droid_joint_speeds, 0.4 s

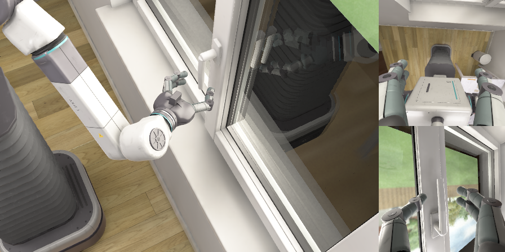R joints 140 -6 140 119 114 83 -50, 588 -389 1338, 78 53 -34, -56 83 0, 57, tips 0 -38 145, 12 36 146, -12 36 146. L joints 155 14 -115 75 -30 104 -36, 340 -6 1584, 0 0 -100, 0 -100 0, 126, tips 0 75 145, 12 -74 147, -12 -74 147. Torso joints 433. Camera 299 -891 2173, 23 43 -87, 89 -45 2

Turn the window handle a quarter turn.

[-0.18, -0.11, 0.05, -0.11, 0.21, 0.04, 0.09, 0.82, 0.000, 0.037, 0.000, 0.000, -0.036, 0.000, 0.000, -0.036, 0.000, 0.00, 0.00, 0.00, 0.00, 0.00, 0.00, 0.00, 0.00, 0.000, 0.000, 0.000, 0.000, 0.000, 0.000, 0.000, 0.000, 0.000, 0.002]
